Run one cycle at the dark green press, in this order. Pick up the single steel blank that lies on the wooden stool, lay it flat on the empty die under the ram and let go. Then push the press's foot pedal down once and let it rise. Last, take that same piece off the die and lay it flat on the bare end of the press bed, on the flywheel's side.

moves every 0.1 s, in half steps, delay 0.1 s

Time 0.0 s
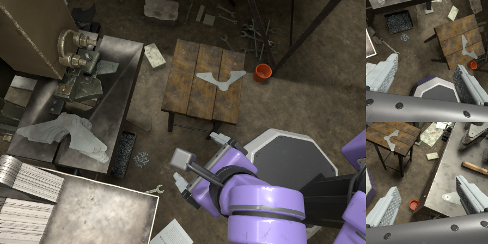C572 R668619433425566500471467590094e696535365 L512623268479587545566479572094e563631195

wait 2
L501496502502498499500
L501492504505494496500
L503484507508490493500
L505478509513484489500
L507472512516480486500
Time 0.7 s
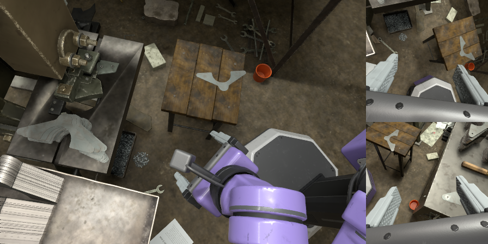C572 R668619433425566500471467590094e696535365 L512621269480586547562475574094e561632196

L509466514520476480500
L512458515523474476500
L516450513526470471500
L518442515529468468500
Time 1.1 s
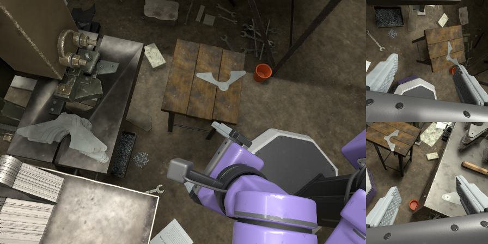C572 R668619433425566500471467590094e696535365 L514615272483582555547458578094e557634200

L524436512529466464500
L528430511531466458500e461506532
L533424507534464453500e458502535
L535418502536464448500
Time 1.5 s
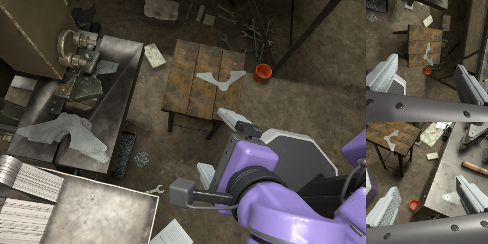C572 R668619433425566500471467590094e696534365 L519603274488574566517436575094e550635206

L537414495537464444500
L531414491537466444500
L519416487536468448500e447498558
L501422485537472456500e448500566
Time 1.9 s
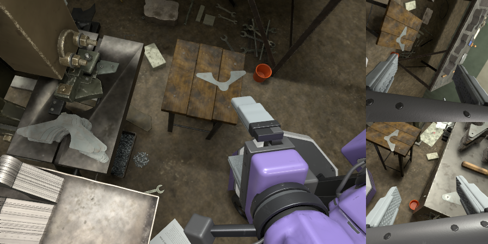C572 R668619433425566500471467590094e696535365 L524588273494561579478422558094e541635215

L475428484539478466500e451500574
L441436484541484483500e455502579
L399444486542492504500e458502588
L365462488539498524500e462502593
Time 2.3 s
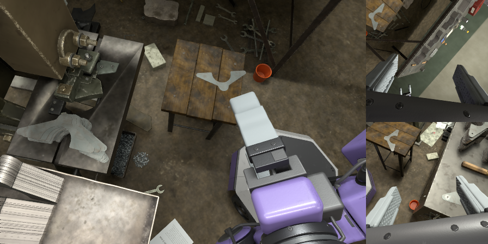C572 R668619433425566500471467590094e696535365 L519575270493541591457417534094e532635228

L349486496530502540500e471502594
L350508509521502552500e478502596
L355520522518494560500e486504612
L370520534523478551500e498506644
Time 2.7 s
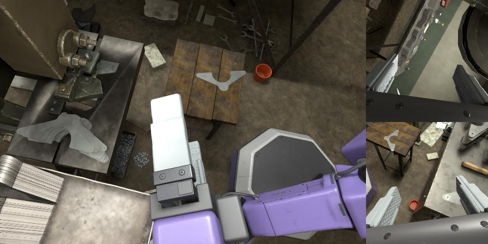C572 R667619433425566500471467590094e696535365 L493572269487521597479404518094e527635246

L400506531540458517500
L435492516558452472500e527494669
L466488495571460437500e534490643
L482492485573474422500e534488609
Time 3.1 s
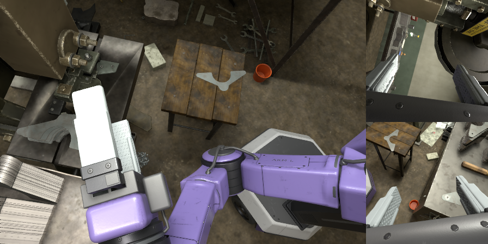C572 R667619433425566500471467590094e696534365 L476573274465495593482402487094e531635274

L489500481574486417500e534488586
L490504480574494419500e534486573
L493508481577500420500e533486565
L493512481575504421500e531484561
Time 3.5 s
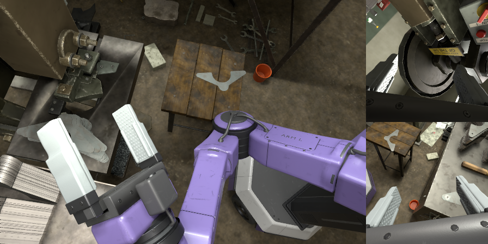C572 R667619433425566500471467590094e696534365 L474573270449475582443438446094e536632288

L494520483575508421500e532482556
L494528483575510421500e533480554
L494540485575512421500e534480551
L493554488574514417500e531476548
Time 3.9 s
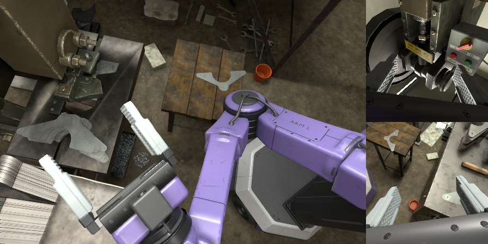C572 R668619433425566500471467590094e696534365 L473576267438467571425502434094e542629298

L495572493573516411500e531476544
L497592499574518402500e531474542
L502608506570518397500e527474537
L509610512564518402500e521476528
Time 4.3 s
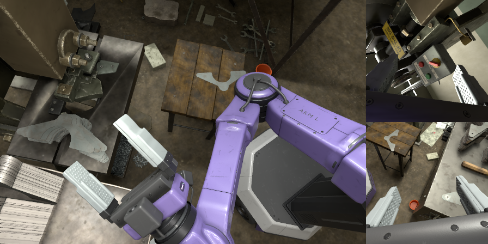C572 R668619433425566500471467590094e696535365 L472590266427475563440568458094e548624306

L514602514555516411500e517480522
L518590515548514422500e512484515
L520578514541512432500e509486512
L520566514537510439500e509492512
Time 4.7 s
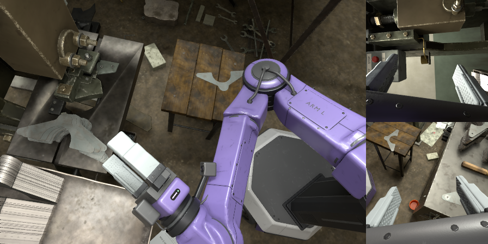C572 R668619433425566500471467590094e696534365 L475606268424491565479597488094e550621309

L519556512532506448500e507492508
L518546513528504455500e507492506
L517538511523504464500e504492505
L512528508519504470500
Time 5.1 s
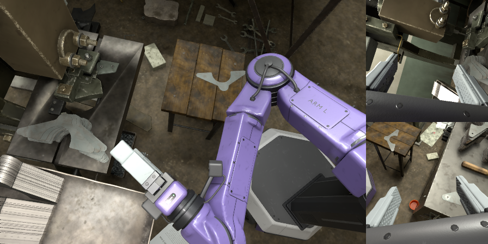C572 R668619433425566500471467590094e696535365 L478618271427504568516598512094e552618311

L508522505515502477500
L506514504510502486500
L505508502505500492500
hold
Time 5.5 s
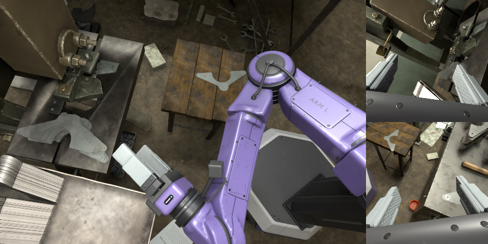C572 R668619433425566500471467590094e696535365 L480622272428507569529593520094e552618311

hold
hold
R522502507501502497500 L493516509502494495466
R548506514503506497500 L487532522505488492500
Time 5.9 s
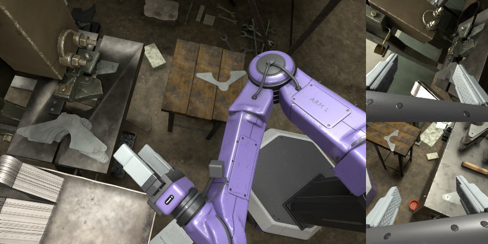C572 R668619433425566500471467590094e696535365 L480622272428508569530593521094e552618312

R581512523504510494500 L481554541511480483500
R598516528505512492500 L483566553515474477500
R591512526505510492500e521514511 L489570562517470472500e506318511
R569510519504508492500 L497570565517468470500e501318487
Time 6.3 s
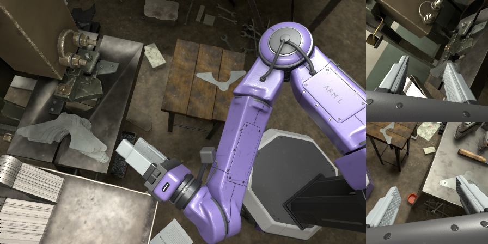C572 R682621437428569506475465590094e702537367 L477632279421510560536588532060e553591317

R538504511 L506566568516468468500e498332467
R517502504501502497500 L514562567516468468500e503366463
R503500501 L525556567518470468500e510396464
L531552567518468468500e513418467
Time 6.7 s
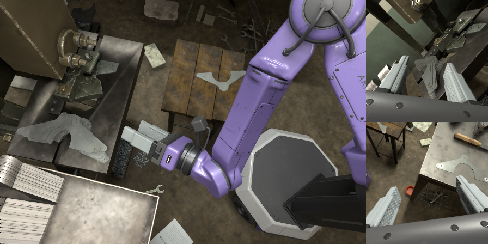C572 R689622439430571509476465591094e702538368 L478643291413519545542576549060e553565312

L538548567519468470500
L544542567517468470500
L552540564517470470500
L557536566519470470500e504456471
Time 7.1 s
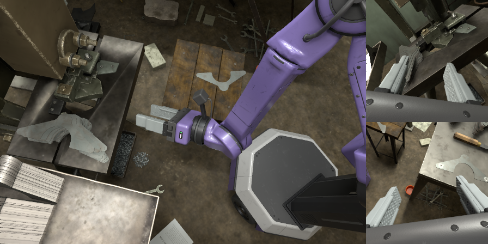C572 R688622439430571509476465591094e702538368 L485651303410531530543562566060e555554306

L561532567519468470500e504466475
L566530567519468470500e502472478
L569526566519468470500e499478479
L574524566519468470500
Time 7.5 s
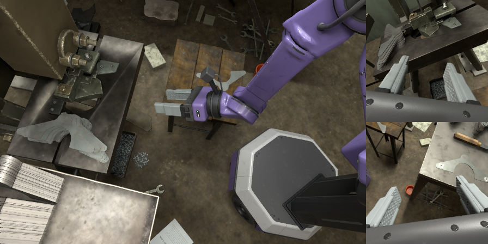C572 R688622439430571509476465591094e702538368 L496657315412545517538545580060e555549302

L578520567519468470500
L583520567517468470500
L587518568517468470500
L592516568517468472500
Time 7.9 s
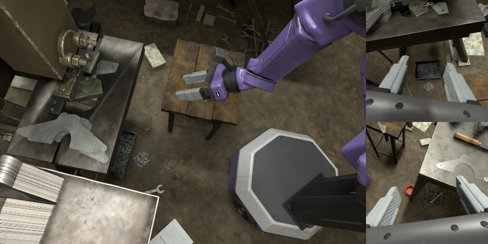C572 R688622439430571509476465591094e702538368 L511661327420559506528529591060e553548300

L596514569519468471500e492514507
L599510570519468471500e496516512
L604508572519468470500e497520516
L606506574519468470500
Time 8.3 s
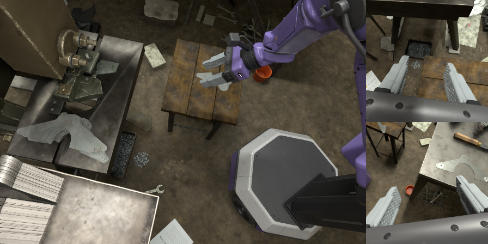C572 R688622439430571509476465591094e702538368 L526663338429571499515517598060e553550301

L609506575517468472500
L606504572517470472500
L590502558513476478500
L565500542511482483500
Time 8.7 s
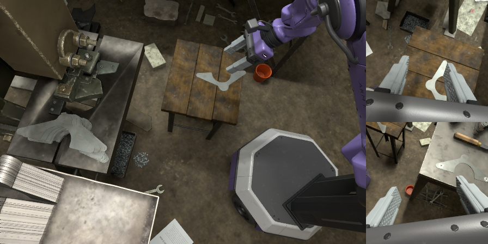C572 R688622439430571509476465591094e702538368 L548664353445583494495503600060e553556306

L536500521
hold
hold
hold
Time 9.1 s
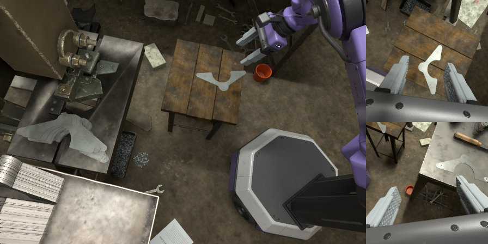C572 R688622439430571509476465591094e702538368 L554664357450586494489500599060e553557308

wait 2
R500502500 L498502501
R500510500e500512500 L500512500e504508500
R500524500e500526500 L500524500e504522500
R500540500e499540498 L500540500e502538499
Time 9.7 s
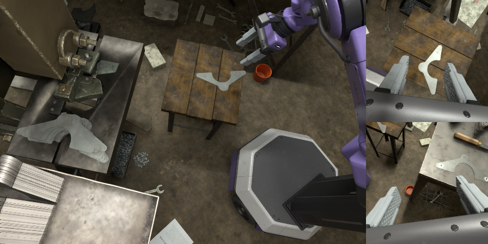C572 R688623439430571509476465591094e702540368 L554665357450586494489500599060e554559308

R500552500e501548502 L500550500e500550500
R500562500e501554504 L500562500e500558504
R500560500e501554504 L500560500e500556504
R500554500e501552502 L500556500e501552502
